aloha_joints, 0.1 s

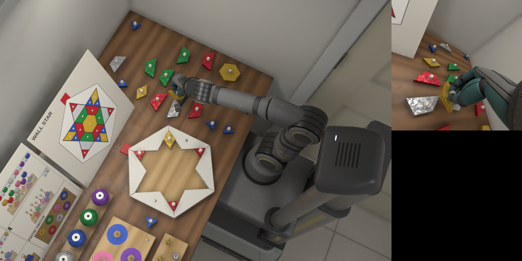R joints 3 -12 3 126 -33 38 57, 431 -48 85, 2 1 -100, 81 -58 1, 4, tips 13 29 104, 20 45 105, 6 47 106. Torso joints 383. Base. Camera 221 591 1461, 6 -37 -93, -90 -43 11
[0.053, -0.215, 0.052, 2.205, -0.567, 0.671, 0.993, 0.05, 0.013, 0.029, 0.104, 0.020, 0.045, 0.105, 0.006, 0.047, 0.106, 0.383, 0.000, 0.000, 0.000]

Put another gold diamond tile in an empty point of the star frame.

[-0.021, -0.389, 0.222, 2.341, -0.554, 0.825, 1.205, 0.00, 0.013, 0.039, 0.100, 0.019, 0.040, 0.103, 0.005, 0.040, 0.103, 0.383, 0.000, 0.000, 0.000]
